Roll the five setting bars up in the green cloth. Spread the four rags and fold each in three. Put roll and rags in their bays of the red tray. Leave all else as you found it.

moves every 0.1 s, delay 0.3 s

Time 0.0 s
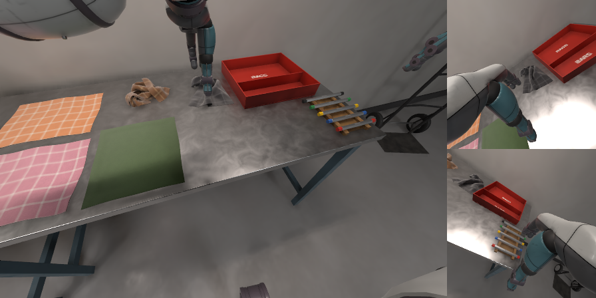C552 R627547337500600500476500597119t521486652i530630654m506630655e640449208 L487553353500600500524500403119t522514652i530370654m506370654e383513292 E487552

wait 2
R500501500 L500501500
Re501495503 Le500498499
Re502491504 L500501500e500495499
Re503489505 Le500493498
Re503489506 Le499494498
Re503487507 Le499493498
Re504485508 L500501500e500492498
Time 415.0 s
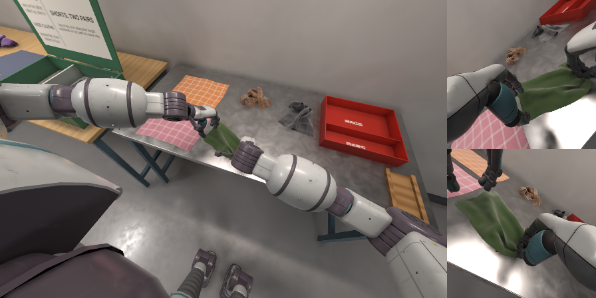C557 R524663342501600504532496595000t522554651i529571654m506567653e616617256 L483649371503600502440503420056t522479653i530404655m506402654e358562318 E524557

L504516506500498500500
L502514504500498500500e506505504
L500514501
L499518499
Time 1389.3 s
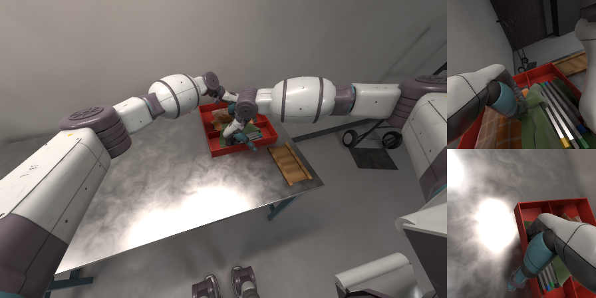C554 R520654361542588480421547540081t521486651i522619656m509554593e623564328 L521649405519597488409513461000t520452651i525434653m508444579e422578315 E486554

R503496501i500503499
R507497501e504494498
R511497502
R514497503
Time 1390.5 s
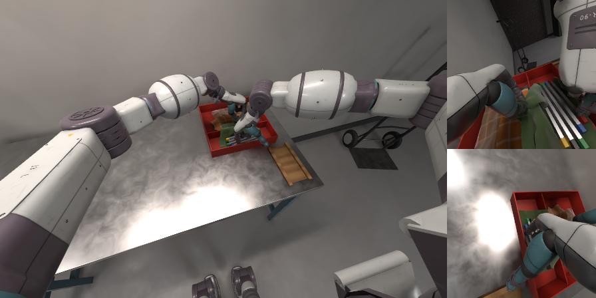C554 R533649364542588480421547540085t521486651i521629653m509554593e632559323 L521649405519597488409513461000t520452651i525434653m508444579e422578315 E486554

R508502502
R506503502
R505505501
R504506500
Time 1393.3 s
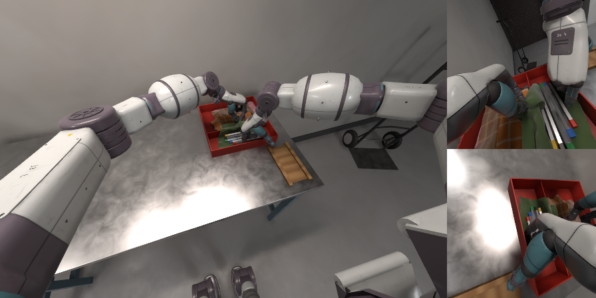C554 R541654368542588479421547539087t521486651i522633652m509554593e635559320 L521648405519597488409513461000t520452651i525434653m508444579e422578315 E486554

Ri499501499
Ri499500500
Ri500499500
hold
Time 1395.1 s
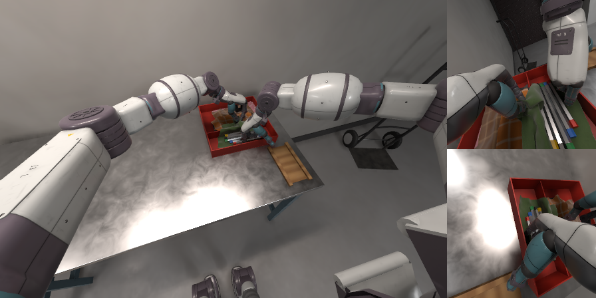C554 R541654368542588479421547539086t521486651i522630652m509554593e635559320 L521649405519597488409513461000t520452651i525434653m508444579e422578315 E486554

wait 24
R500501500
R500501499
R500502499
R500502499
R500502500
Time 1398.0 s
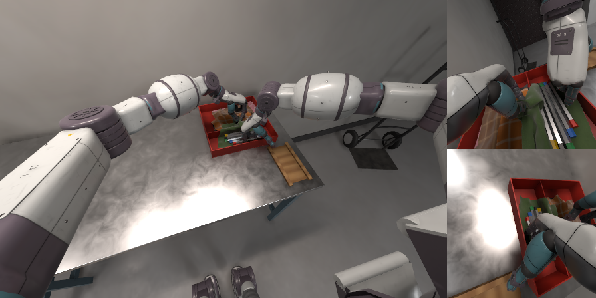C554 R541654368542588479421547539086t521486651i522630653m509554593e635560320 L521649405519597488409513461000t520452651i525434653m508444579e422578315 E486554

R500502500
R500503500
R500503500
R500502500
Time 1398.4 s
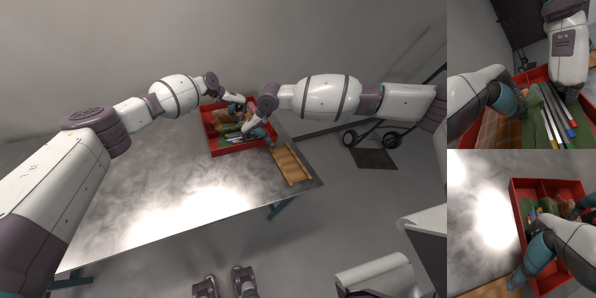C554 R541655368542588479421547539086t521486651i522630653m509554593e635560320 L521649405519597488409513461000t520452651i525434653m508444579e422578315 E486554

R501502499
hold
R501502498
R501502497
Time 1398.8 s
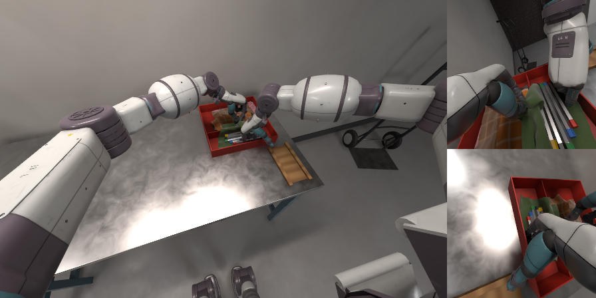C554 R541655368542588479421547539085t521486651i522629653m509554593e635560320 L521649405519597488409513461000t520452651i525434653m508444579e422578315 E486554

R501502497
R501502496
R502502496
R502502496
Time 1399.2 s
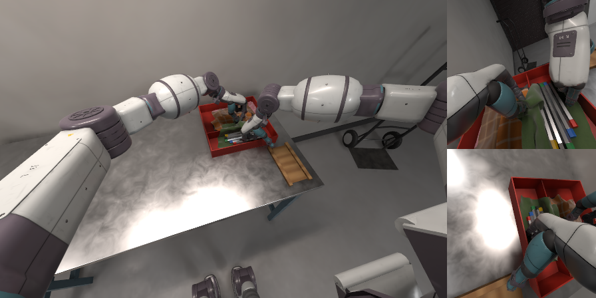C554 R541655368541589479421546540086t521486651i521630653m509554593e636560319 L521649405519597487409513461000t520452651i525434653m508444579e422578315 E486554

R502502495
R501502495i502499501
R501502496
R501502496i502498501
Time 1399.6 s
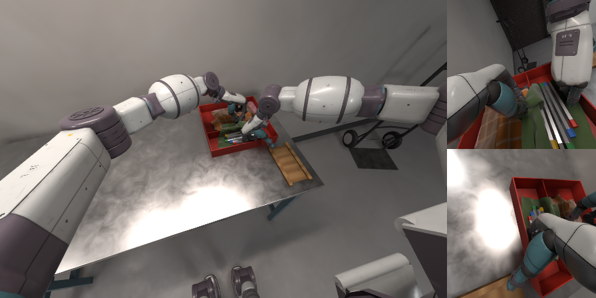C554 R542655367541589480421546540086t521486651i521631652m509554593e636560318 L521649405519597487409513461000t520452651i525434653m508444579e422578315 E486554

hold
R501502497
hold
Ri502499501
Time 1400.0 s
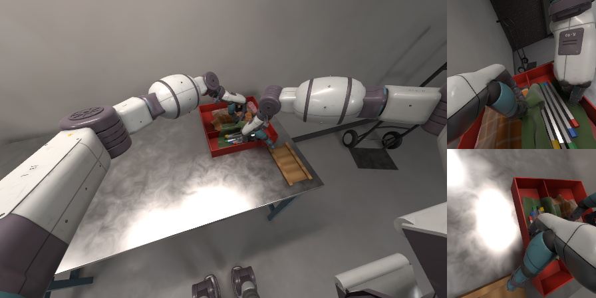C554 R542656365541589480421546540085t521486651i521629653m509554593e637560318 L521649405519597487409513461000t520452651i525434653m508444579e422578315 E486554

hold
hold
R501502498i502498501
hold
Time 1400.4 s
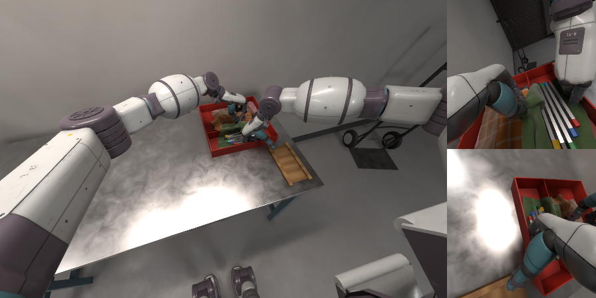C554 R542656365541589480421546540086t521486651i521630653m509554593e637560318 L521649405519597487409513461000t520452651i525434653m508444579e422578315 E486554

Ri502497501
hold
hold
hold
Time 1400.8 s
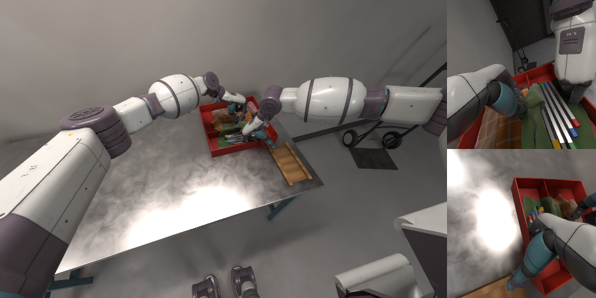C554 R542655365541589480421546540086t521486651i522631652m509554593e637560318 L521649405519597487409513461000t520452651i525434653m508444579e422578315 E486554

hold
Ri502496502
hold
hold
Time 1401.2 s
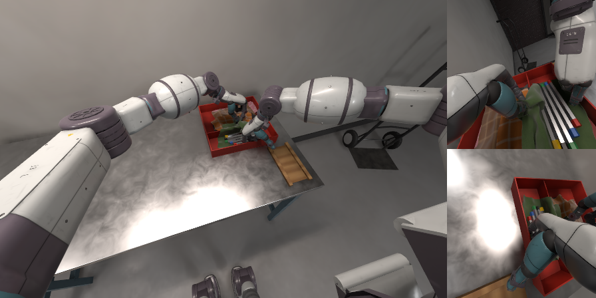C554 R542655365541589480421546540086t521486651i522630652m509554593e637560318 L521649405519597487409513461000t520452651i525434653m508444579e422578315 E486554

hold
hold
hold
hold
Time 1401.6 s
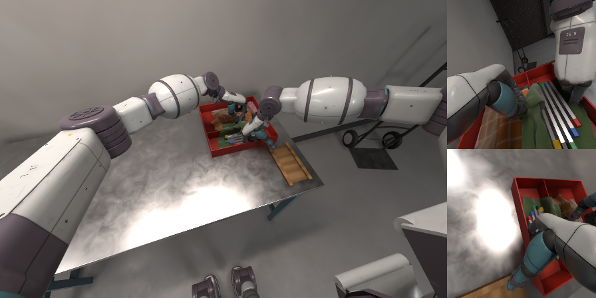C554 R542655365541589480421546540086t521486651i522630653m509554593e637560318 L521649405519597487409513461000t520452651i525434653m508444579e422578315 E486554

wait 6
Ri501496501
hold
hold
hold
hold
hold
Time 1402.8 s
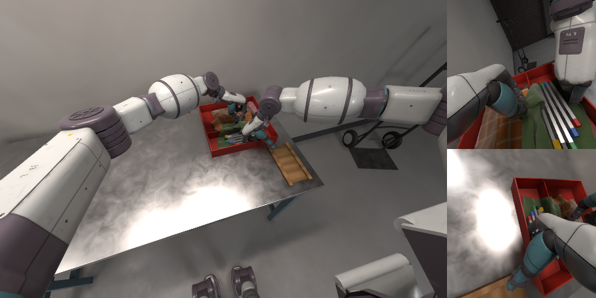C554 R542655365541589480421546540086t521486651i522629653m509554593e637560318 L521649405519597488409513461000t520452651i525434653m508444579e422578315 E486554

hold
Ri501495501
Ri501493502
Ri502492502
Ri502491503
Ri502490503
Ri502489503
Ri502488503
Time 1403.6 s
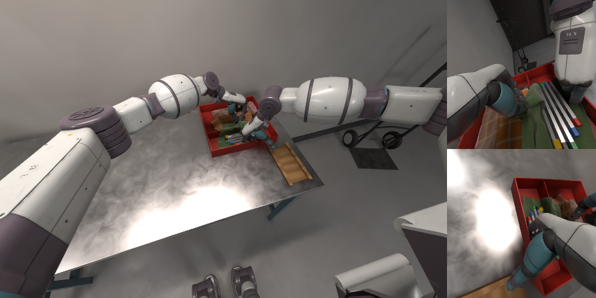C554 R542655365541589480421546540085t521486651i521628653m509554593e637560318 L521649405519597487409513461000t520452651i525434653m508444579e422578315 E486554

Ri502489503
Ri502490503
Ri502491502
hold
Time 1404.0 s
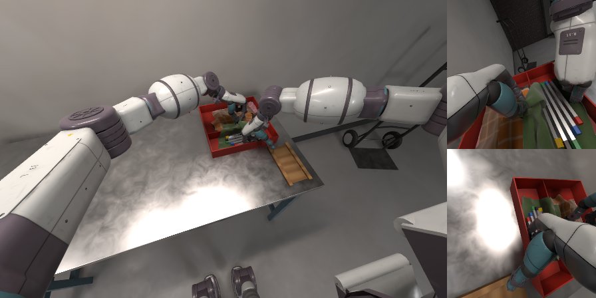C554 R542656365541589480421546540082t521486651i522622654m509554593e637560318 L521649405519597487409513461000t520452651i525434653m508444579e422578315 E486554

Ri502493501
Ri501497501
hold
hold
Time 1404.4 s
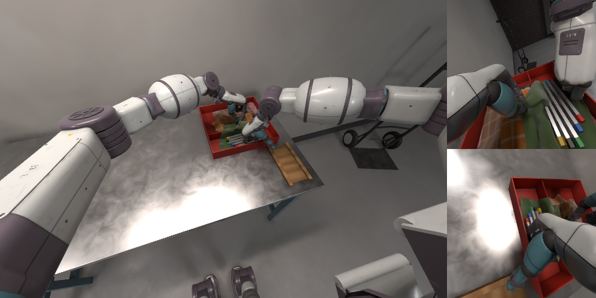C554 R542656365542589479421547540079t521486651i522617656m509554593e637560318 L521649405519597487409513461000t520452651i525434653m508444579e422578315 E486554

Ri501498500
Ri501500500
Ri501501499
Ri501501500
Ri501501500
Ri501501500
hold
R500500499
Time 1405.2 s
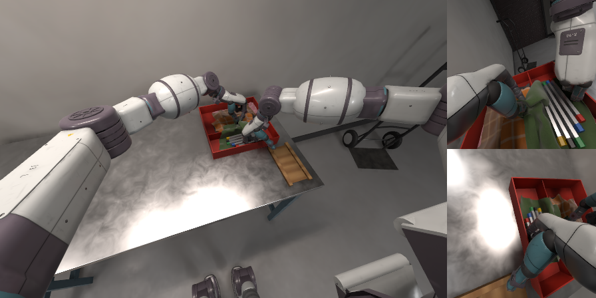C554 R542656365542588479421547540080t521486651i522619655m509554593e637560318 L521649405519597487409513461000t520452651i525434653m508444579e422578315 E486554

R500498499
R500497499
R500497499
R500497499i500499500
R500496500
R500496500i500498500
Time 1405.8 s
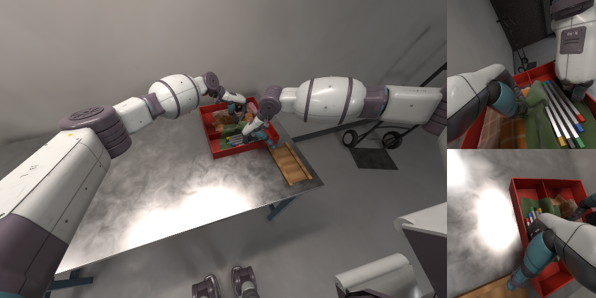C554 R542655364542588479421547540081t521486651i523621655m509554593e637560318 L521649405519597487409513461000t520452651i525434653m508444579e422578315 E486554

R500496500i500497501
R500497500
R500497500i500497501
R501497499i500497501
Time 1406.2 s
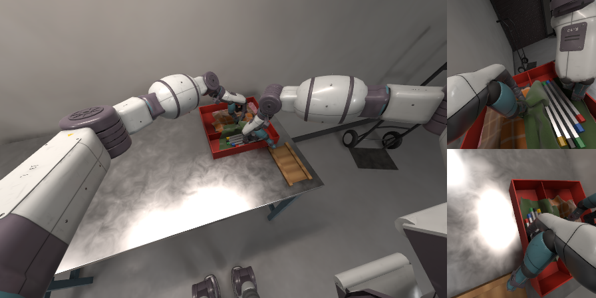C554 R542654364542588479421547539081t521486651i522621655m509554593e637559318 L521649405519597487409513461000t520452651i525434653m508444579e422577315 E486554

R501496499i501497501
R500497500
R500497500
Ri501498500
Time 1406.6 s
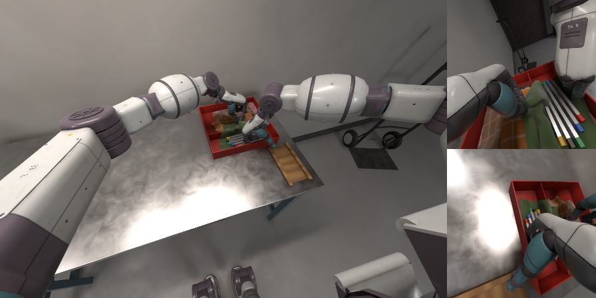C554 R542652364542588479421547539081t521486651i521620655m509554593e638559317 L521649405519597487409513461000t520452651i525434653m508444579e422578315 E486554

hold
Ri501499500
hold
hold
